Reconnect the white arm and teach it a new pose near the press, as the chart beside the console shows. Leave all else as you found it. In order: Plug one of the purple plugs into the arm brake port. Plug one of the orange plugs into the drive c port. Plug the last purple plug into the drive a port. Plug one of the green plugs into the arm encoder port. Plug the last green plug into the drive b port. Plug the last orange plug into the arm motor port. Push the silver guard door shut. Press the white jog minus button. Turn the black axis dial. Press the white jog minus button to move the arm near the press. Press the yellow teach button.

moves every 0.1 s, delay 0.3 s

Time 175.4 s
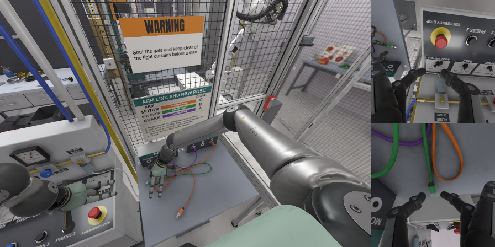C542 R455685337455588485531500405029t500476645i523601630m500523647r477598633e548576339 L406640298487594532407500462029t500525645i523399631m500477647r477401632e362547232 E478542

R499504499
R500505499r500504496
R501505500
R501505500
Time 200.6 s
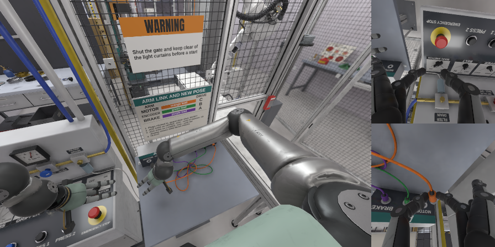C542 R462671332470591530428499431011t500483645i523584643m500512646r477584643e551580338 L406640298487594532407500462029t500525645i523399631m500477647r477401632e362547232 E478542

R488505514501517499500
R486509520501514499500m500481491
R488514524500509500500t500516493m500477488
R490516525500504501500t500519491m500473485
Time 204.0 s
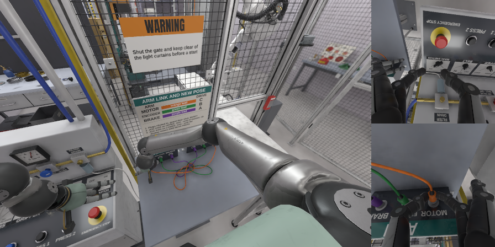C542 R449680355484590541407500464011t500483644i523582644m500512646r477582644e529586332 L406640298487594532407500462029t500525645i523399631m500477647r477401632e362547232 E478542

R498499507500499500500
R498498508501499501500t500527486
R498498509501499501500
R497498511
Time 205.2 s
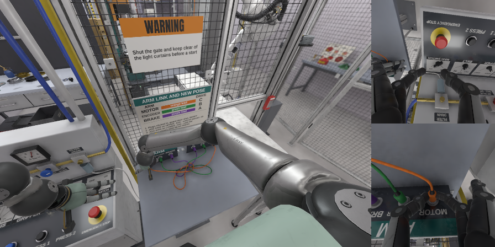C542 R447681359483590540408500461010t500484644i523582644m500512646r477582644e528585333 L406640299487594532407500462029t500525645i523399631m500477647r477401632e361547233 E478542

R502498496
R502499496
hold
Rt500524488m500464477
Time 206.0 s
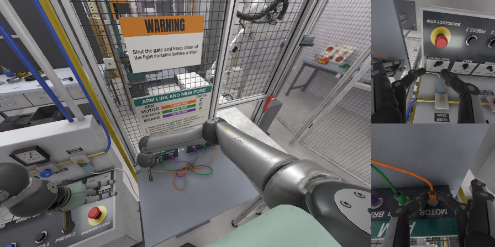C542 R448681357483590541408500461010t500484644i523582644m500512646r477582644e530585332 L406640298487594532407500462029t500525645i523399631m500477647r477401632e362547232 E478542

hold
R501499499
hold
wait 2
Rt500525487m500463475
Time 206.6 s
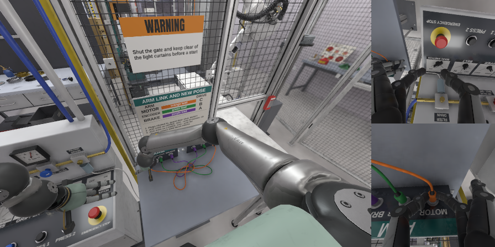C542 R448681357483590541408500461010t500484644i523582644m500512646r477582644e529585332 L406640298487594532407500462029t500525645i523399631m500477647r477401632e362547232 E478542

Rt500513495m500480491
Rt500499500m500499500
Rm500501500
hold
Rt500500499m500500499
Rt500499500m500501500
Rt500495500i500503499m500506500r500503499
Rt500492500i500511493m500509500r500511493
R502499500i500514490r500514490
Rt500497500i500512492m500504500r500512492
Ri500510492r500510492
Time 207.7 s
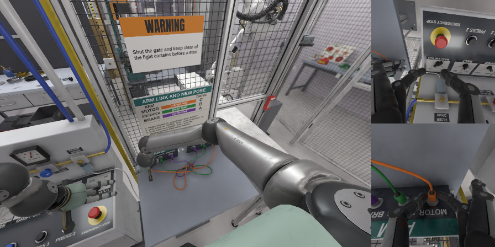C542 R448681357483590541408500461020t500479644i523584643m500517646r477584643e529585332 L406640298487594532407500462029t500525645i523399631m500477647r477401632e362547232 E478542

Rt500502500i500508494r500507494
R502494498r500505496
R503487496i500503497r500503497
R504478492i500501499
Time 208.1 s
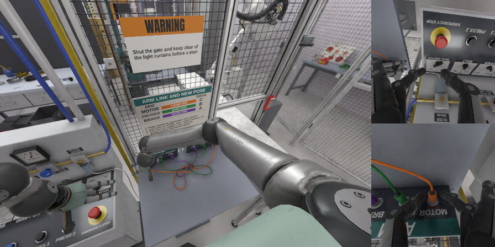C542 R448681357483590541408500461030t500474644i523598633m500522646r477598633e530585332 L406640298487594532407500462029t500525645i523399631m500477647r477401632e362547232 E478542

R507472486
R513467481r500504497
R521466478r500504496e511483508
R532469481499501500500e517470512
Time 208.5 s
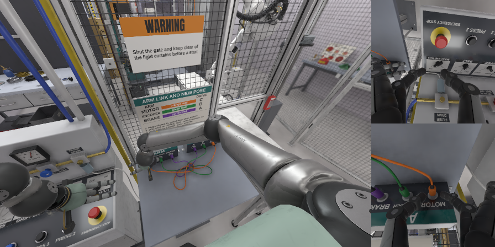C542 R449674355483590541408500461028t500476644i523602630m500522646r477599632e531583334 L406640298488594532407500462029t500525645i523399631m500477647r477401632e362547232 E478542

R543477490498501499500r500504496e525464513
R550481496498500498500r500504496e534463513
R552483498497500498500r500504496e538468509
R551484499497501499500e543477505
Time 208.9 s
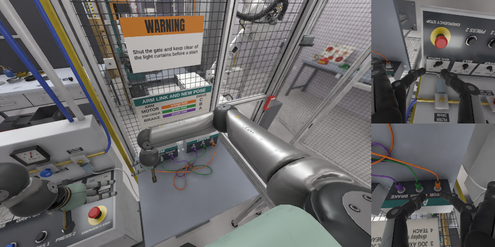C542 R459661347482590541408499462028t500476644i523602629m500522646r477599632e537575338 L406640298488594532407501462029t500525645i523399631m500477647r477401632e362547233 E478542

R552484499497501499500
R551484498498500498500e545481498
R551483498498500498500e545475496
R550483498497501499500r500504496e548478492
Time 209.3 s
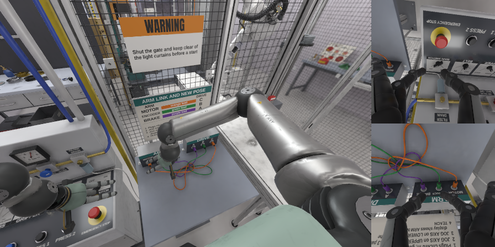C542 R481654346484591538408499462028t500476644i523602629m500522646r477599632e554562342 L406640298488594532407500462029t500525645i523399631m500477647r477401632e362547232 E478542

R550484499497501499500e551488488
R548485499e552494483
R545484499498500499500r500504496e549493480
R537487498
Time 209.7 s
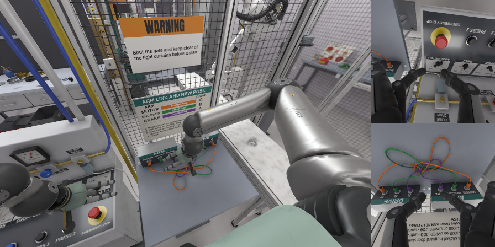C542 R502647346485593535407499463028t500476644i523602629m500522646r477599633e575553339 L406640298488594532407500462029t500525645i523399631m500477647r477401632e362547232 E478542

R525492498499500499500
R514495499499501499500r500504496
hold
hold
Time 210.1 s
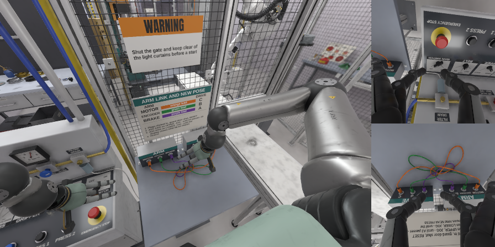C542 R519641345486594533407499462028t500476644i523602629m500522646r477598633e596550331 L406640298487594532407500462029t500525645i523399631m500477647r477401632e361547232 E478542

Rr500504496
hold
E497490
R501499499 E490466
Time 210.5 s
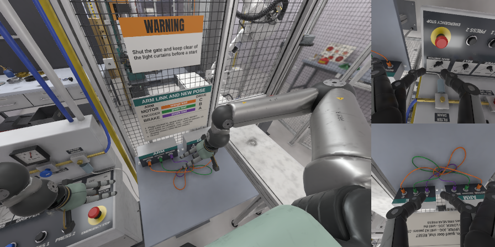C542 R522640345487594532407500463028t500476644i523602629m500522646r477598633e600550329 L406640298487594532407500462029t500525645i523399631m500477647r477401632e362547232 E478542

Rr500504496 E482439
E478425
Rr500506494 E480433
hold
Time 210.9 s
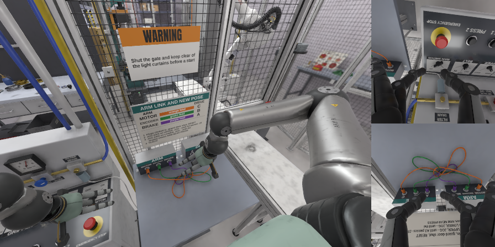C538 R519642345487594532408500461028t500476644i523602629m500522646r477598633e598551331 L405641295487594532408500460029t500525645i523399631m500477647r477401632e361549229 E477538

hold
Rr500504496
hold
hold
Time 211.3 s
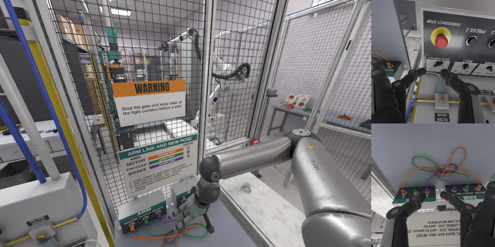C523 R510647345484594530411500454028t500476644i523602629m500522646r477599632e589557336 L400647286484594530412500453029t500525645i523399631m500477647r477401632e362554216 E472523

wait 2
Rr500504496
B497497499
B493492497
B488486495
Rr500504496 B484482493
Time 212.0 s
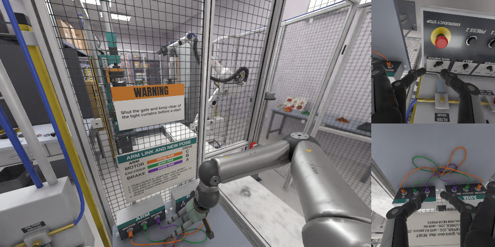C522 R510648345484594530411500454028t500476644i523602629m500522646r477598633e589557337 L399648286484594530412500453029t500525645i523399631m500477647r477401632e362555216 E472522

B479477491
B476473489
B472469487
Rr500504496 B469466486
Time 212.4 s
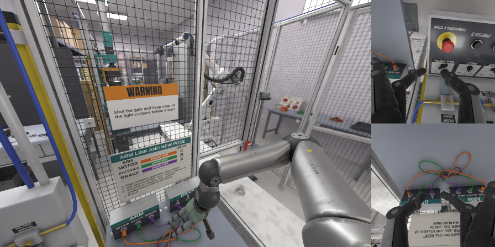C522 R510648344484594530411500454028t500476644i523602629m500522646r477598633e588557337 L400648286484594530412501453029t500525645i523399631m500477647r477401632e361555215 E472522

B466463485
B462458483
B459456482
Rr500504496 B457453481
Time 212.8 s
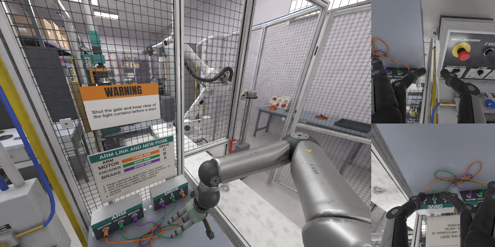C522 R510648345484594530411500454028t500476644i523602629m500522646r477598633e586557338 L400648286484594530412500453029t500525645i523399631m500477647r477401632e360555215 E472522

B456451480
B453449480
B452448479
Rr500504496 B451447478
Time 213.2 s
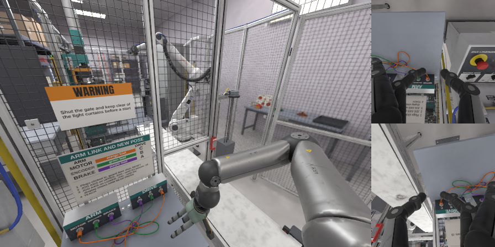C522 R510648344484594530411500454028t500476644i523602629m500522646r477598634e585557338 L400647286484594530412500453029t500525645i523399631m500477647r477401632e358555215 E472522

B451446478
B451447479
B451447479
Rr500504497 B452448479
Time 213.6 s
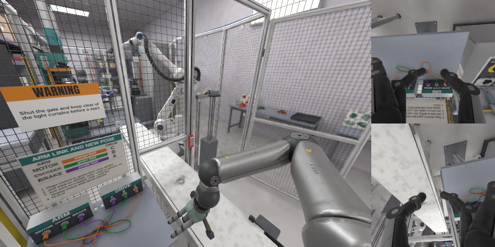C522 R510648345484594530411500454028t500476644i523602629m500522646r477597634e584557338 L400647286484594530412500453029t500525645i523399631m500477647r477401632e358555215 E472522

B453449479
B454450479
Rr500504496 B455451480
B458454482
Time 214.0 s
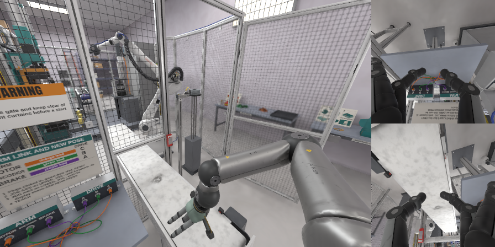C522 R509648345484594530411500454028t500476644i523602629m500522646r477598633e584557338 L399647286484594530412500453029t500525645i523399631m500477647r477401632e358555215 E472522

Rr500504497 B460456482
Rr500502498 B463460484
Rr500504497 B466463485
B470466486
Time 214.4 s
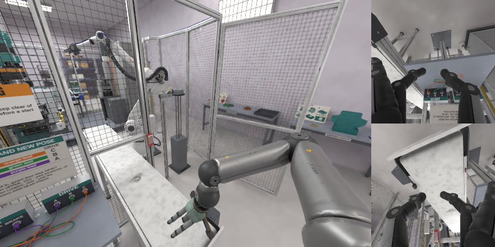C522 R509648345484594530411500454028t500476644i523602629m500522646r477599632e584557338 L399647286484594530412500453029t500525645i523399631m500477647r477401632e358555216 E472522

Rr500501499 B474470488
B477475490
Rr500501499 B481479492
B485484493
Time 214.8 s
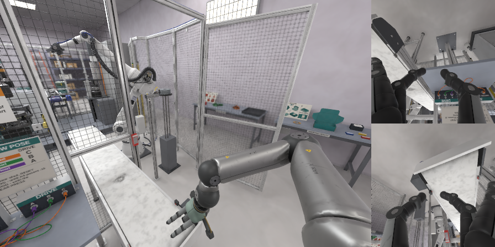C522 R509648345484594530411500454028t500476644i523602629m500522646r477603629e586557338 L399647286484594530412500453029t500525645i523399631m500477647r477401632e359555216 E472522

B490489495
B494493497
hold
hold
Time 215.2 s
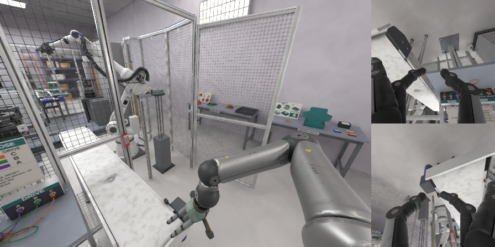C522 R509648345484594530411500454028t500476644i523602629m500522646r477601631e587557337 L399647286484594530412500453029t500525645i523399631m500477647r477401632e360555216 E472522

hold
hold
hold
hold
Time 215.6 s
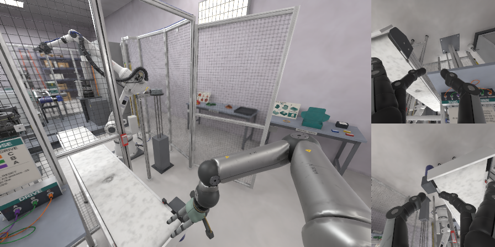C522 R509648345484594530411500454028t500476644i523602629m500522646r477601631e589557337 L399648286484594530412500453029t500525645i523399631m500477647r477401632e362555216 E472522

hold
hold
hold
hold
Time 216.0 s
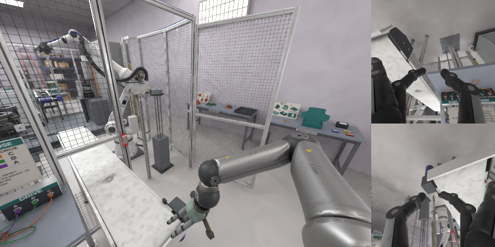C522 R510648345484594530411500454028t500476644i523602629m500522646r477601631e589557337 L399647286484594530412500453029t500525645i523399631m500477647r477401632e362555216 E472522

hold
B500497501
B500494502
B500490502
